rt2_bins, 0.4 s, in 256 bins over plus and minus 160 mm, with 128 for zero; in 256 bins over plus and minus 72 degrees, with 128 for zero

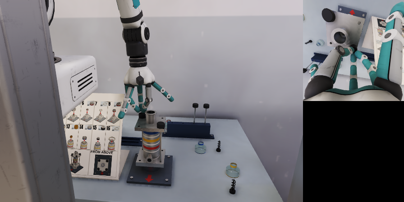R 416 -166 225, -6 -5 -100, 68 73 -8, 6, tips 0 -10 147, 108 -35 133, 8 8 147, -7 9 147, -113 -37 129. Base. Camera -326 -287 520, 94 11 -34, 11 -99 -1

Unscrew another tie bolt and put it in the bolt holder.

0 128 128 128 126 122 49 247 128 128 128 128 128 128 128 128 128 128 128 128 128 128 128 128 128 128
